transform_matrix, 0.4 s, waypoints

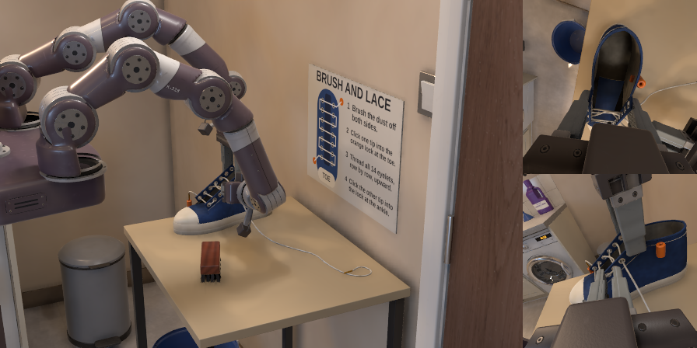R 478 -69 113, 10 96 -27, 98 -14 -15, 12. L 530 -6 131, 0 0 -100, -3 -100 0, 57. Base. Camera -353 -1557 782, 50 80 -35, 85 -53 -1
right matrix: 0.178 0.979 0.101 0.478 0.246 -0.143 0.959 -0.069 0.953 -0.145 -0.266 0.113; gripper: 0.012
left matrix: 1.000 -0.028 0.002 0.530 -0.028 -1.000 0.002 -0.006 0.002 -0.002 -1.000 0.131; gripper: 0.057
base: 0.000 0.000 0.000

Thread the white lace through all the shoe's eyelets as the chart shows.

right matrix: -0.228 0.967 0.112 0.479 0.371 -0.020 0.928 -0.063 0.900 0.254 -0.354 0.123
left matrix: 1.000 -0.026 0.002 0.530 -0.026 -1.000 0.003 -0.006 0.002 -0.003 -1.000 0.131; gripper: 0.047
